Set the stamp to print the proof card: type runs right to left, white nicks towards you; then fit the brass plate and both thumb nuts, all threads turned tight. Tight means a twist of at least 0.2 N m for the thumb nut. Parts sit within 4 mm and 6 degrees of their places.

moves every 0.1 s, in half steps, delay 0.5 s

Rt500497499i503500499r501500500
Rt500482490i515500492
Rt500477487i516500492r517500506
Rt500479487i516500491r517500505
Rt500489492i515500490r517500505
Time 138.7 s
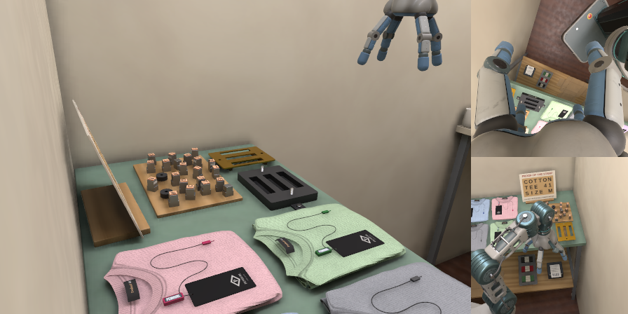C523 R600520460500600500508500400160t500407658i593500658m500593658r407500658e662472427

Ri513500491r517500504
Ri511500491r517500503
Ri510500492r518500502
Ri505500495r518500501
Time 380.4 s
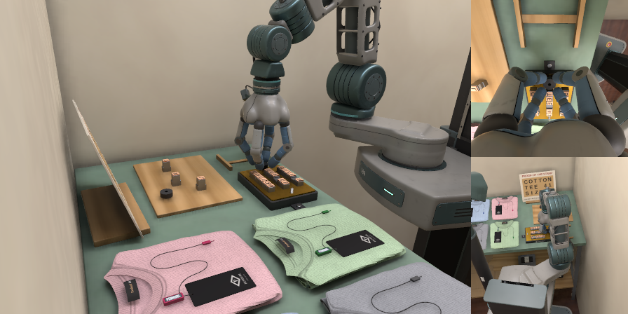C523 R518576434500600500594500467024t500479656i521500656m500523656r478500656e570473466

R500500500500498500500t500504500i497500500m500496500r503500500
R500502500500474500500t500505500r509500500
R498504500500446500500t500505500i495500500m500496500
R498504500500432500500t500505500i496500500m500496500r504500500
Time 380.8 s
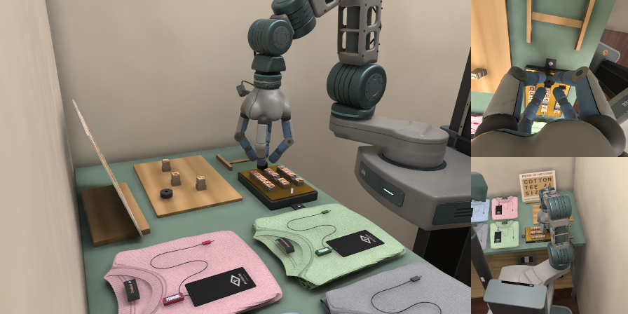C523 R518573434500600500598500479027t500477657i523500657m500523657r477500657e571472467

R500502500500432500500t500505500i496500500m500496500r503500500
R500500500500454500500i496500500m500496500
Rt500502499i497500499m500497499r503500499
Rt500507496i489500495m500490495r511500495
Rt500502499i498500499m500498499r502500499
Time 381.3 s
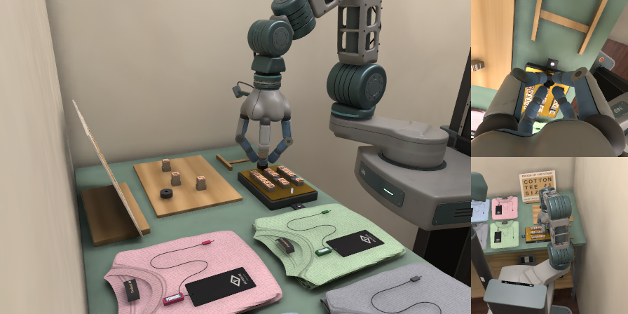C523 R518574434500600500600500498020t500481657i520500657m500520657r483500657e571472467

R500500500500500500500t500503499i496500498m500495498r504500498
Rt500501501i499500500m500498500r501500500
R502500500t500499501i501500501m500501501r498500501
R502506500t500496501i503500502m500503502r496500502
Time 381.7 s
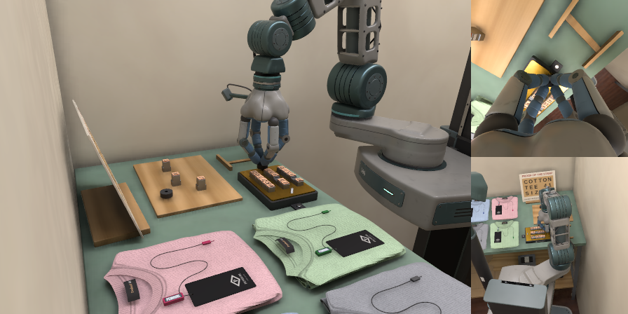C523 R518574434500600500595500531011t500486657i516500657m500516657r486500657e571473467

R502514500i503500502
R500514500m500503501r497500501
Ri502500501r497500501
Rt500498501r496500502
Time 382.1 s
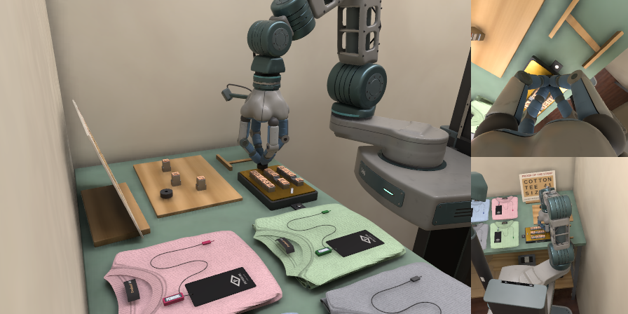C523 R518574434500600500595500531005t500488657i513500656m500512656r488500656e571473467

Ri503500501m500503501
R500510500500502498500t500501501i499500501m500499501r500500502
R500508500500516498500t500505497i490500495m500491495r508500496
R500508500502536500500t500514492i477500486m500478486r521500487
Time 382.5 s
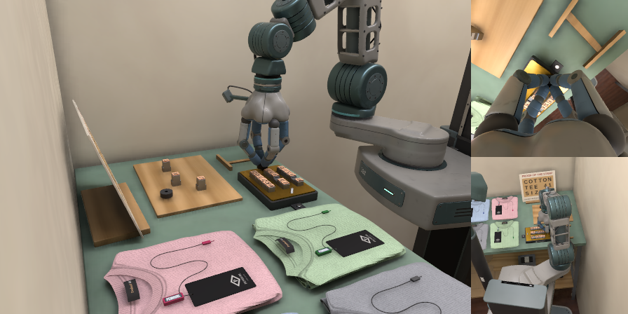C523 R518575434500600500595500531009t500486657i514500657m500514657r487500656e570473467

R500508500502568500500t500520487i469500478m500469479r530500479
R500508500500600500500t500518489i471500480m500472481r528500481
R500508500500616500500
R500508500500620500500
R500508500500622500500
R500508500500622500500
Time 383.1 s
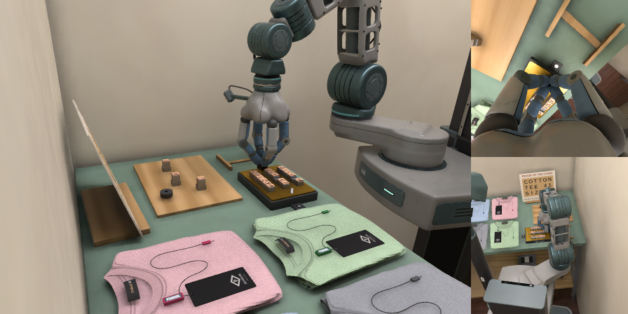C523 R518575434500600500598500519006t500487656i513500656m500512656r488500656e570473467

R500508500502620500500
R500508500502620500500
R500508500500622500500
R500508502500622500500e496500499
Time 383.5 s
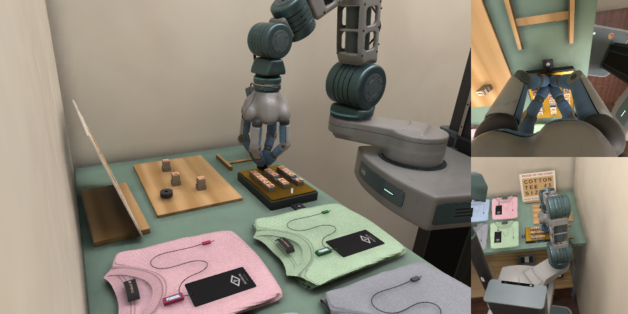C523 R518575434500600500584500446006t500487656i512500656m500512656r488500656e570472466

R500508500502620500500
R500508500502620500500
R500508500500622500500
R500508500500620500500
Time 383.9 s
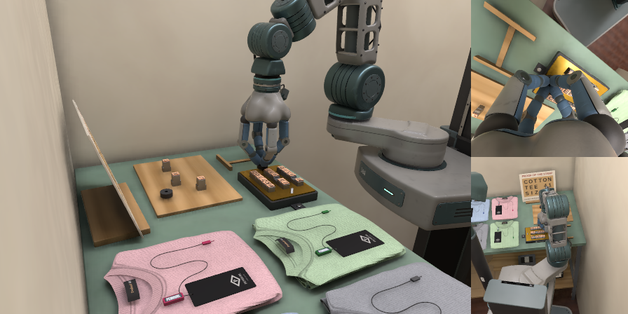C523 R518575434500600500513500401006t500487656i512500656m500512656r488500656e571472464

R500508500502620500500
R500508500502620500500
R500508500500622500500
R500508500500622500500
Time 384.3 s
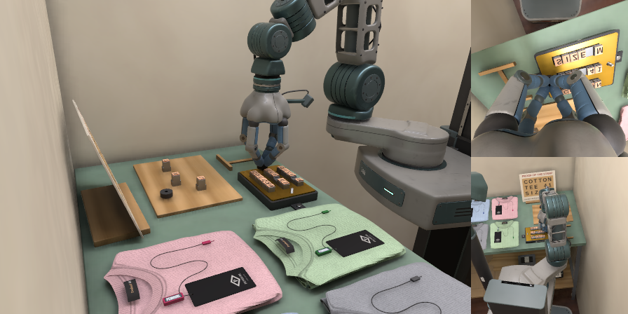C523 R518575434500600500432500426006t500487656i512500656m500512656r488500656e571472464

R500508500502620500500
R500508500502620500500e500502490
R500508500500622500500e500502490
R500508500500622500500
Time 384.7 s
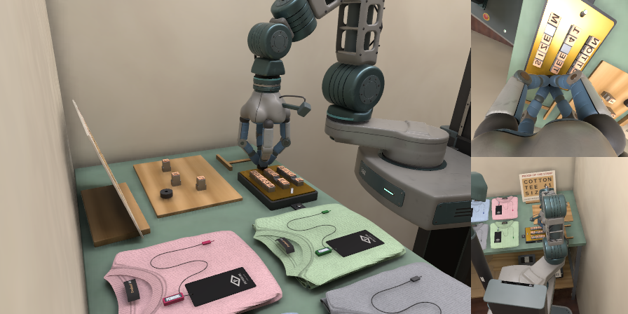C523 R518575434500600500400500504006t500487656i512500656m500512656r488500656e572471462

R500508500500620500500
R500508500500620500500
R500508500500620500500
R500508500502616500500
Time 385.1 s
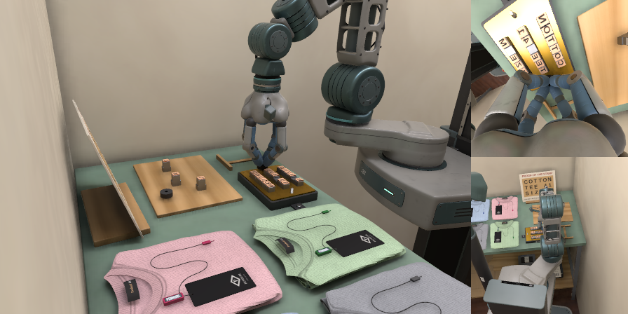C523 R518575434500600500438500579006t500487656i512500656m500512656r488500656e573471460

R500508500502578500500
R500508500500532500500
hold
hold
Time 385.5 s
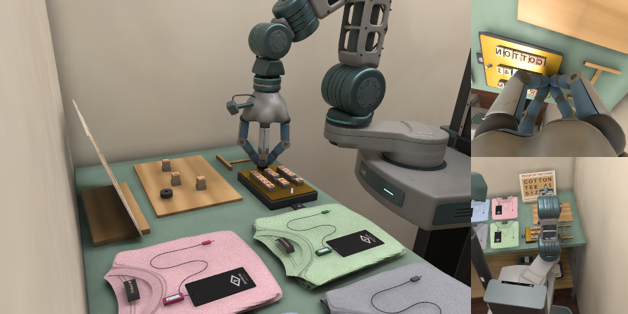C523 R518575434500600500520500598006t500487656i512500656m500512656r488500656e575472456

R500500500t500516491i474500483m500474483r526500483e497500507
R500492500500494500500t500509495i484500491m500484491r516500491
R500490500500454500500t500501500i497500499m500498499r502500499
R500490500500410500500t500497501i504500501m500504501r496500501
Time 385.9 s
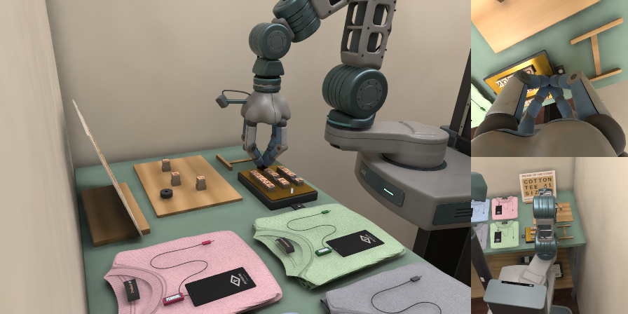C523 R518575434500600500569500572006t500487656i512500656m500512656r488500656e576472453

R500492500500386500500t500496502
R500500500500384498500
R500502500500384498500m500502501
R500500500500382498500
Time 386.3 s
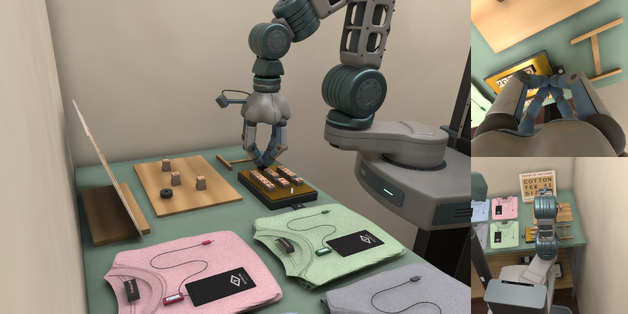C523 R518575434500600500568500573006t500487656i512500656m500512656r488500656e576472454

R500500500498382500500
R500500500498382500500
R500500502500382498500
R500500500500384498500
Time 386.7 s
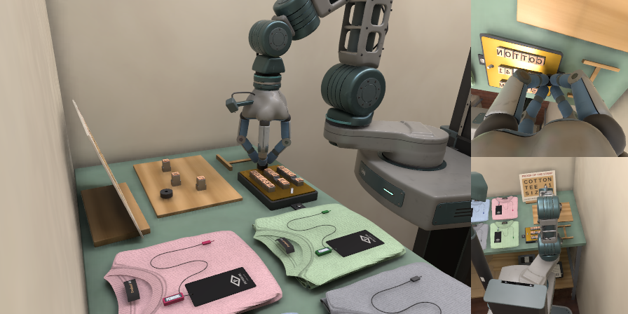C523 R518574434500600501501499600012t500484657i516500657m500515657r485500657e575472457

R500500500500384500500
R500500500500382500500
R500500500500382500500
R500500500500384498500
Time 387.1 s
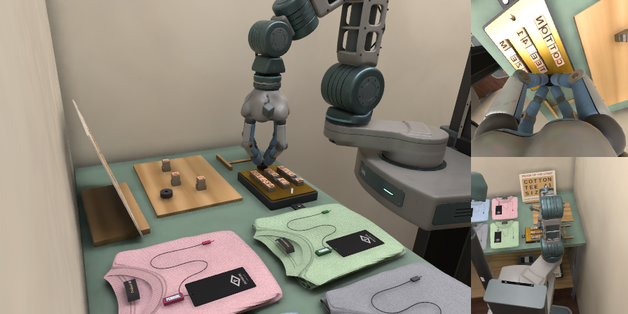C523 R518574433500600500425500566014t500484658i516500657m500516658r484500657e574471460

R500500500500384498500
R500500500500382500500
R500500500500382500500
R500500500500384500500
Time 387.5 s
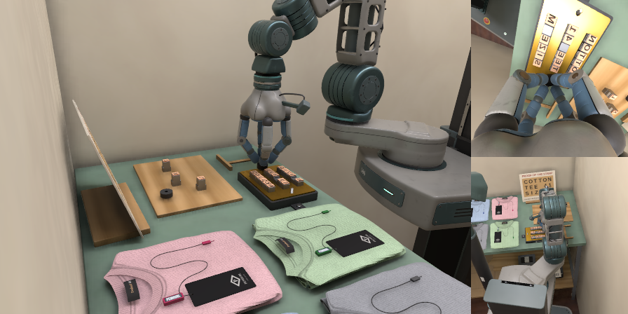C523 R518574434500600500401500487014t500484658i516500657m500516658r484500657e573472462

R500500500500384498500
R500500500500382500500
R500500500500382500500
R500500500500382500500
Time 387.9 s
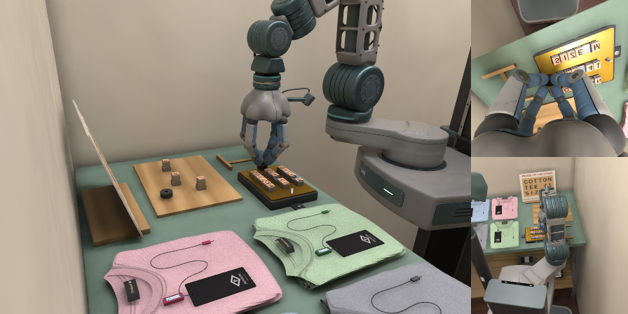C523 R518574434500600500444500417014t500484658i516500657m500516658r484500657e572472464

R500500500500384498500
R500500500500384500500
R500500500498382500500
R500502500498390500500
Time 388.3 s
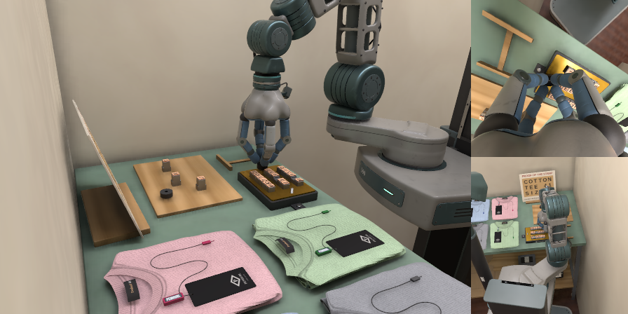C523 R518574434500600500526500403014t500484658i516500657m500516658r484500657e571472465

R500510500500430500500
R500516500
R500512500500496500500
hold
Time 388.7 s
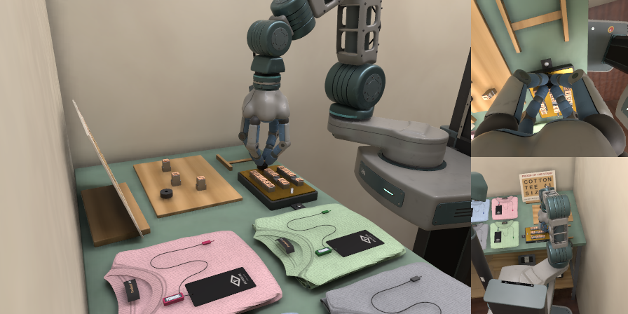C523 R518574434500600501590500456014t500484658i516500657m500516658r484500657e571472466

hold
R500506500500518500500r503500501
R500506500500540500500t500506498i493500497m500492497r507500497
R500506500500574500500m500492496
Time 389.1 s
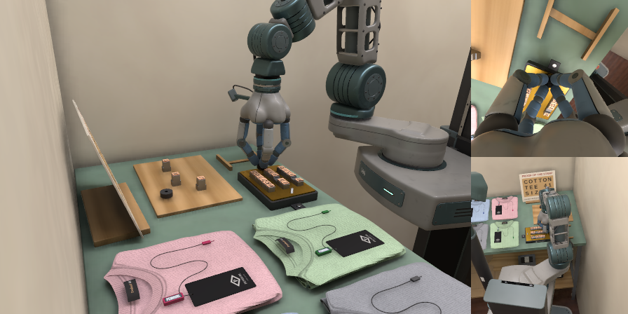C523 R518575434500600500600500507013t500484658i516500657m500516658r484500657e570472466

R500508500502604500500t500506497i492500496m500491496r507500496e494502499
R500508502502620500500t500505497i492500496m500492496r507500496
R500508502500622500500t500505498i492500496m500491496r507500496
R500508502500622500500t500506497i490500495m500490495r509500495
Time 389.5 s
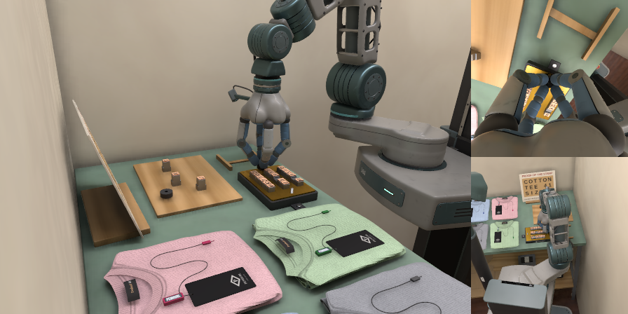C523 R518575434500600500600500503013t500484658i516500657m500516657r484500657e570472466

R500508500500622500500i489500495m500489495r510500495
R500508500500622500500t500507496i488500494m500488493r511500494
R500508500500622500500t500508496i487500493m500486493r512500493
R500508500500622500500i486500492m500485492r513500492
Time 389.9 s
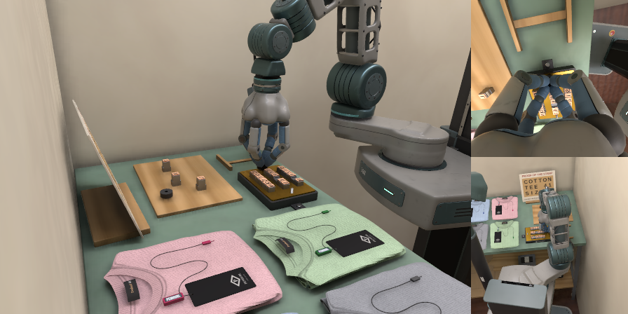C523 R518575434499600500581501442007t500487656i513500656m500513656r488500656e570472466

R500508500500622500500t500509495i485500492m500484491r514500492
R500508500500622500500t500510495i484500491m500483491r516500491
R500508500500622500500t500511494i482500490m500482490r517500490
R500508500500622500500t500512494m500481489r518500490
